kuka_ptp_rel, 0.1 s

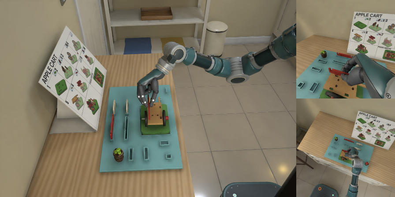R joints 28 26 -11 97 48 -73 28, 611 -132 109, 0 55 -84, 100 0 0, 1, tips 15 36 124, 23 52 126, 6 52 126, -10 42 57, -22 41 51. Torso joints 749. Base. Camera 599 548 750, 1 -74 -67, -100 0 -2

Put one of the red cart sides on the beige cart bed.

PTP_REL {A1 -0.07, A2 0.03, A3 0.02, A4 0.12, A5 0.00, A6 -0.03, A7 0.05}
GRIP(0.0)
SET_ring({ring_x -0.9, ring_y 1.7, ring_z -0.8})
